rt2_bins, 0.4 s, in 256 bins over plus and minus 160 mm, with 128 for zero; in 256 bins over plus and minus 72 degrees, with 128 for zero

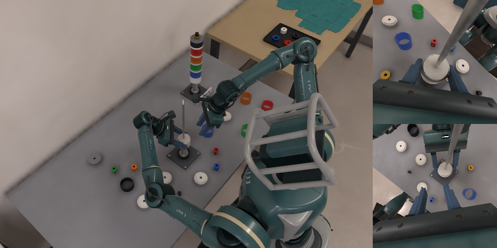R 398 -60 243, 26 31 -91, 76 -65 0, 37. L 468 -40 118, -56 -50 -66, -66 75 0, 55. Base. Camera -38 552 1239, 39 -47 -79, -77 -64 0

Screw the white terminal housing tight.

0 113 123 89 136 121 155 170 128 128 128 128 128 128 148 128 128 128
